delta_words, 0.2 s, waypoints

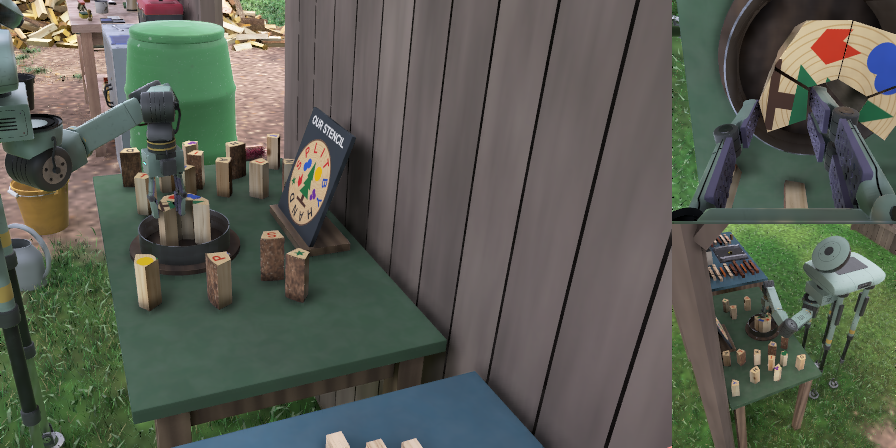R -374 652 1372, 1 100 0, 85 -1 53, 47. Base. Camera 775, 2 44 90, 100 -4 0

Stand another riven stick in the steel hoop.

R up 3 tipaway 0 open 6 B500500500
